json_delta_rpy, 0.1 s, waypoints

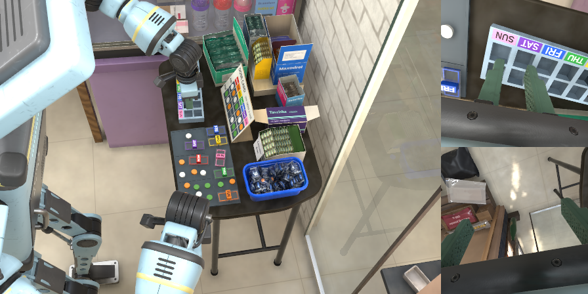R 400 -164 949, 0 0 -100, 0 100 0, 110. L 407 392 759, 1 0 -100, -10 99 0, 26. Base. Camera 415 -580 2066, 5 52 -85, 100 -6 2

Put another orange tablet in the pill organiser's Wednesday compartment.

{"right": {"position": {"x": 0.0, "y": 0.0, "z": 0.1}}, "left": {"position": {"x": -7.3, "y": -49.1, "z": 0.0}, "rotation": {"roll": 0.0, "pitch": 0.4, "yaw": -0.5}}, "base": {"forward": 0.2, "left": -0.5, "turn_left": 0.0}}
